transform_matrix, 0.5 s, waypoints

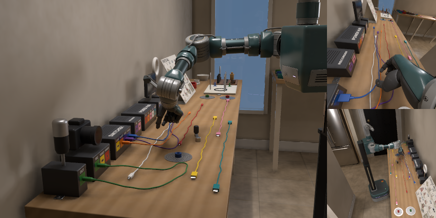R 556 -120 83, 37 -26 -89, -58 -81 -1, 12, tips 15 27 124, 15 67 125, 6 43 74, -10 40 66, -21 39 60. Base. Camera 609 1210 454, -5 -97 -23, -100 5 -2
matrix: 0.722 -0.582 0.373 0.556 -0.521 -0.813 -0.259 -0.120 0.454 -0.007 -0.891 0.083; gripper: 0.012; thumb: 0.015 0.027 0.124; index: 0.015 0.067 0.125; middle: 0.006 0.043 0.074; ring: -0.010 0.040 0.066; little: -0.021 0.039 0.060
base: 0.000 0.000 0.000

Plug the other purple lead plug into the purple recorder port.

matrix: 0.722 -0.583 0.373 0.556 -0.521 -0.813 -0.260 -0.120 0.454 -0.006 -0.891 0.083; thumb: 0.014 0.028 0.124; index: 0.015 0.066 0.125; ring: -0.010 0.040 0.065; little: -0.021 0.040 0.059
base: -0.013 -0.069 0.065
